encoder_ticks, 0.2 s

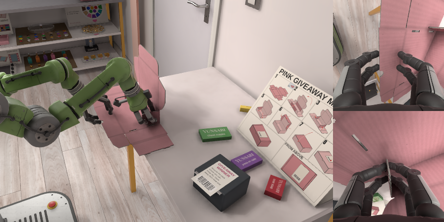R joints -19 3 26 81 135 107 100, 574 -80 763, 40 -6 -91, 43 89 13, 0, tips 18 -8 143, 18 4 144, -18 6 146, -18 -6 146. L joints -29 -29 29 107 18 -95 -124, 426 51 749, 50 -8 -86, 87 1 50, 40, tips 18 28 147, 18 -28 146, -18 -28 147, -18 28 146. Torso joints 636. Base. Camera 203 -890 1434, 39 72 -58, 88 -47 2
1837,2079,2339,2971,3588,3263,3191,0,18,-8,143,18,4,144,-18,6,146,-18,-6,146,1714,1721,2377,3271,2256,970,642,40,18,28,147,18,-28,146,-18,-28,147,-18,28,146,636,0,0,2048

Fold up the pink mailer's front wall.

1836,2084,2313,2956,3610,3221,3221,0,18,10,135,18,-22,128,-18,-25,126,-18,24,127,1740,1734,2391,3265,2286,956,637,39,18,28,147,18,-28,146,-18,-28,147,-18,28,146,635,0,0,2048
